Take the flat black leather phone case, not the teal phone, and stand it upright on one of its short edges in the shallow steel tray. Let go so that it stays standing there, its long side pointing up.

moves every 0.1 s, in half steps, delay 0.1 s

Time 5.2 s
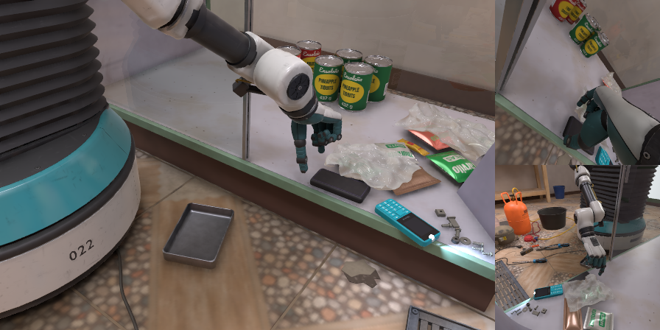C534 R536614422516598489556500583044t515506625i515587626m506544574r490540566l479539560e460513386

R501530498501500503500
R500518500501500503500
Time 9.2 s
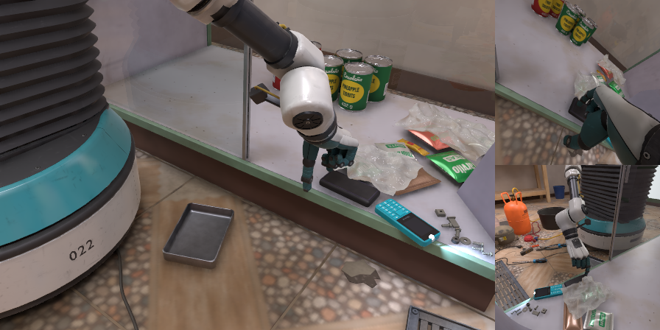C534 R537613409500600500566500576044t515506625i515587625m506544574r490540566l478539559e469505380

R496504500
R497504501
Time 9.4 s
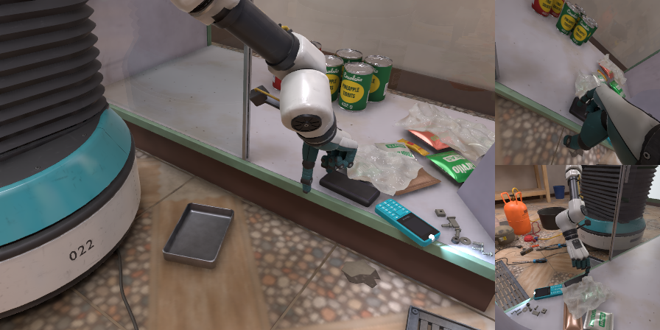C534 R536614409500600500565500576044t515506625i515587625m506544574r490540566l478539559e469506381

R500502500
R500500500
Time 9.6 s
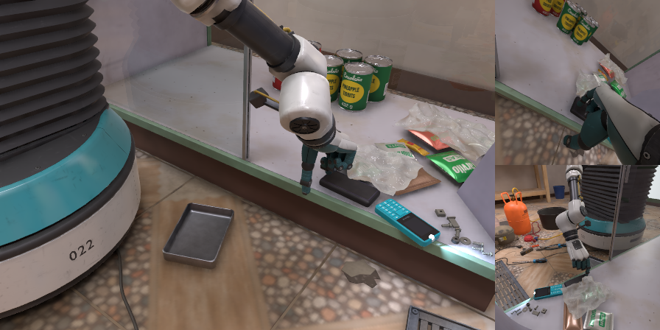C534 R537615409500600500566500576044t515506625i515587625m506544574r490540566l478539559e470506382

R500498500
hold
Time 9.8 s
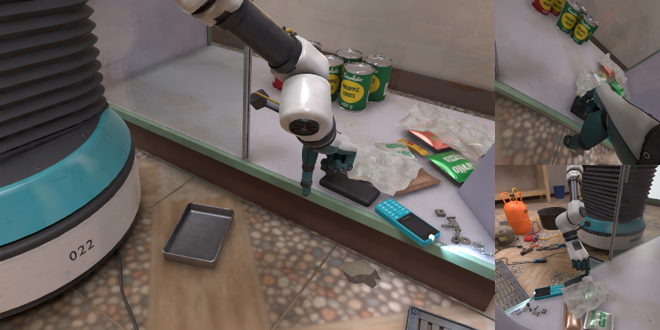C534 R537615409500600500566500576044t515506625i515587625m506544574r490540566l478539559e470506383

hold
hold
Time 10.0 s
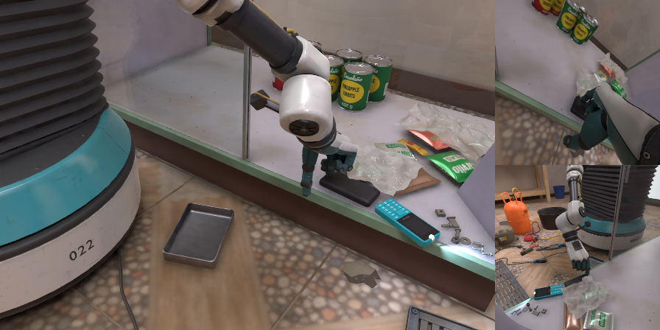C534 R537616409500600500566500576044t515506625i515587625m506544574r490540566l478539559e470506383

R497496501
hold
R495496502
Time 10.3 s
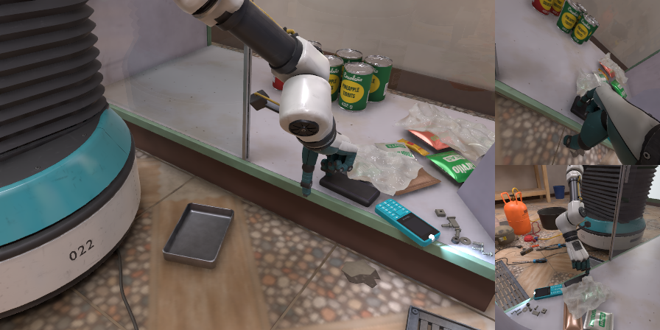C534 R537616409500600500565500576044t515506625i515587625m506544574r490540566l478539559e470506383

R490496506
R481498510
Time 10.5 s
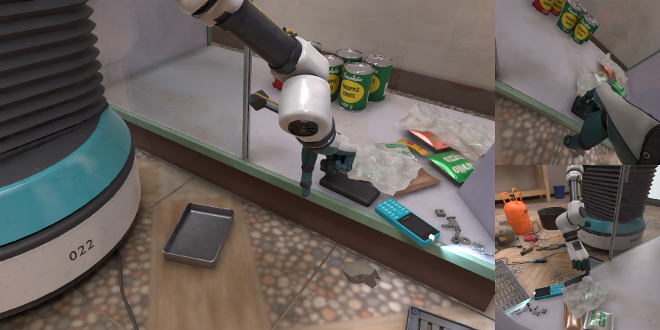C534 R536616409500600500565500576044t515506625i515587625m506544574r490540566l478539559e469506383

R471498516
R465498517
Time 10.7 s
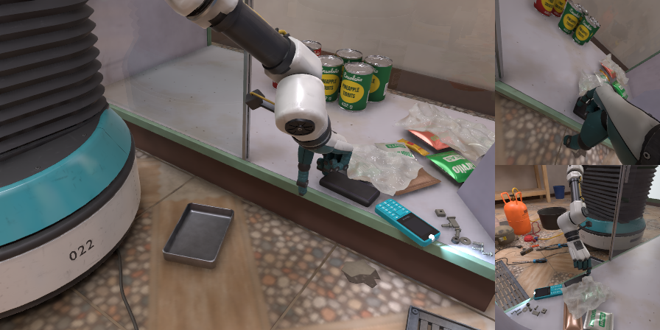C534 R532616411500600500565500576044t515506625i515587625m506544574r490540566l478539559e467507381

R464496519
R470494518
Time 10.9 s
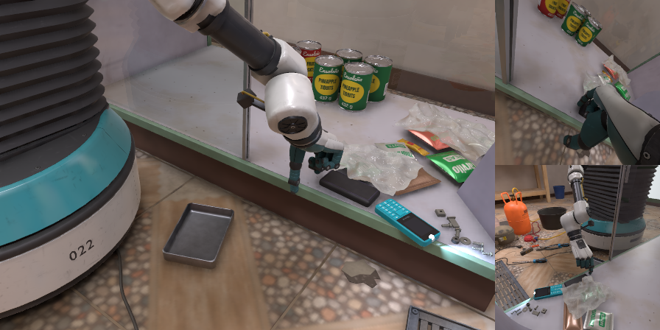C534 R529616413500600500565500576044t515506625i515587625m506544574r490540566l478539559e463508380

R474496513
R484496509
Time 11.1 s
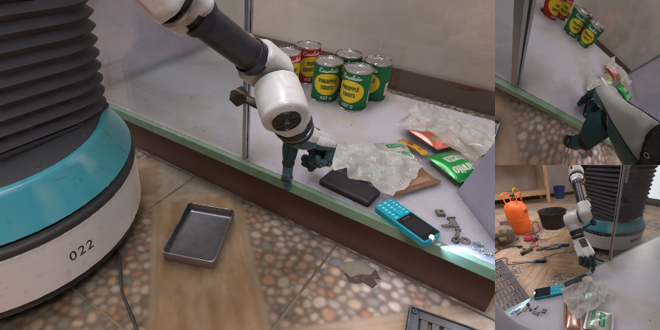C534 R527616414500600500565500576044t515506625i515587625m506544574r490540566l478539559e461508379

R493496505
hold
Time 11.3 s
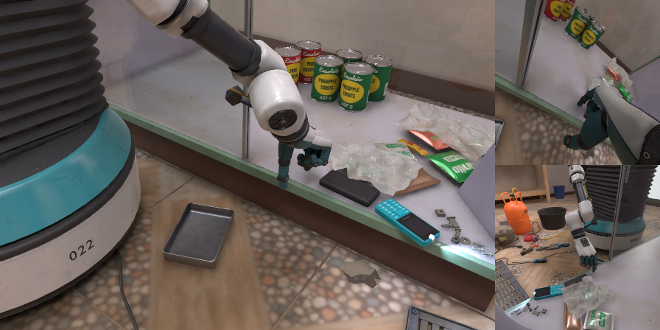C534 R526616414500600500565500576044t515506625i515587625m506544574r490540566l478539559e460509378

hold
hold
R505490498
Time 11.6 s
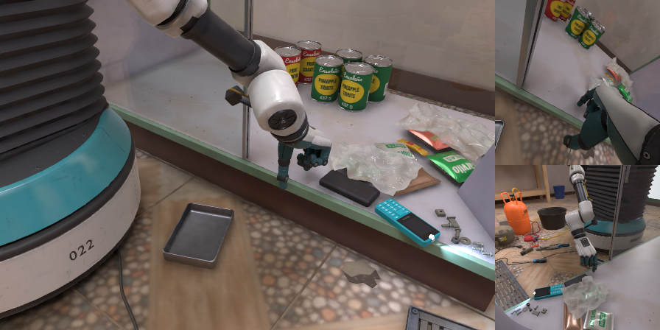C534 R527616414500600500565500576044t515506625i515587625m506544574r490540566l478539559e460509378

R513486493
R523482487
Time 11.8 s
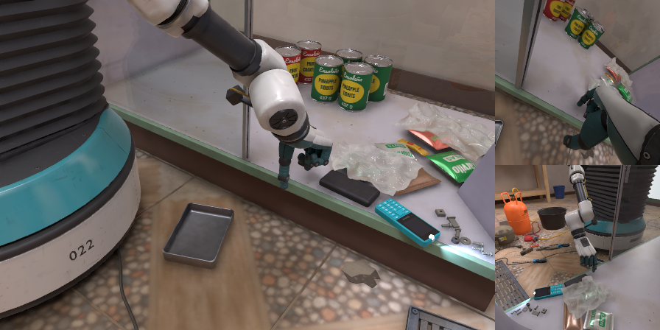C534 R528615413500600500566500576044t515506625i515587625m506544574r490540566l478539559e461508378

R528484483
R533490482
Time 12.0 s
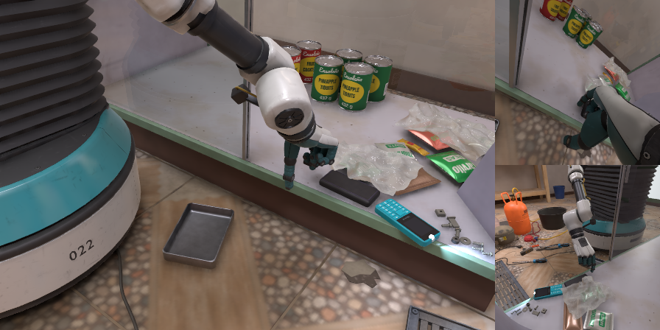C534 R531614412500600500565500576044t515506625i515587625m506544574r490540566l478539559e463507378

R531498481
R527500485
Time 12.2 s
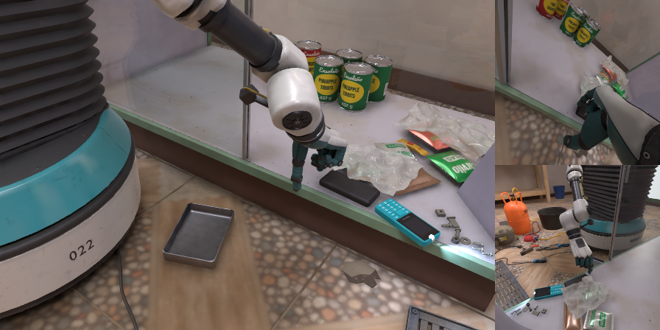C534 R535615410500600500566500576044t515506625i515587625m506544574r490540566l478539559e467506380

R516500491
hold
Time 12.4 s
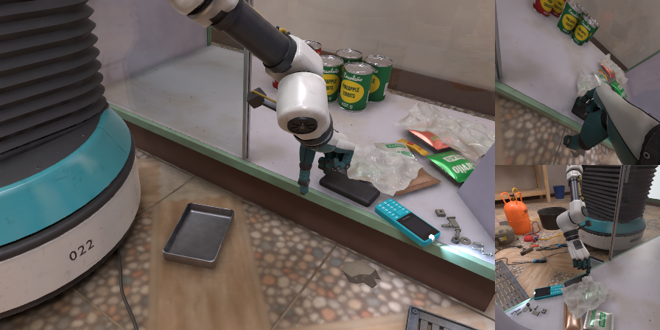C534 R537615409500600500565500576044t515506625i515587625m506544574r490540566l478539559e470506382

hold
hold
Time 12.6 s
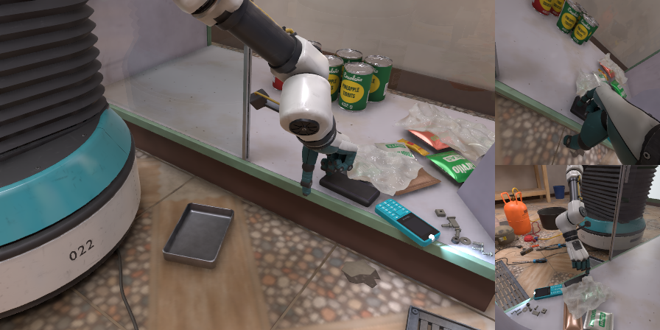C534 R537615409500600500565500576044t515506625i515587625m506544574r490540566l478539559e470506383

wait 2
R498498499
R498500499
